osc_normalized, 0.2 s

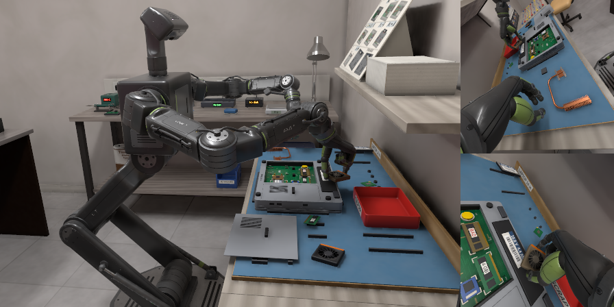R 606 -143 75, 0 -1 -100, 83 56 -1, 34, tips 15 14 124, 15 81 126, 6 45 62, -10 43 56, -22 42 51. L 477 267 81, 1 0 -100, -27 96 0, 14, tips 16 -32 124, 24 -61 126, 6 -61 125, -9 -40 66, -21 -39 60. Base. Camera 475 -1228 485, -16 94 -31, 99 16 -3

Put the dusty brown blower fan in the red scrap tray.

[0.239, -0.165, -0.009, 0.009, 0.011, -0.347, 0.61, 0.000, 0.000, 0.000, 0.000, 0.000, 0.000, 0.000, 0.000, 0.000, 0.000, 0.000, 0.000, 0.000, 0.000, 0.000, -0.095, 0.269, 0.001, 0.011, -0.002, 0.061, 0.70, 0.000, 0.000, 0.000, 0.000, 0.000, 0.000, 0.000, 0.000, 0.000, 0.000, 0.000, 0.000, 0.000, 0.000, 0.000, 0.000, 0.000, 0.000]
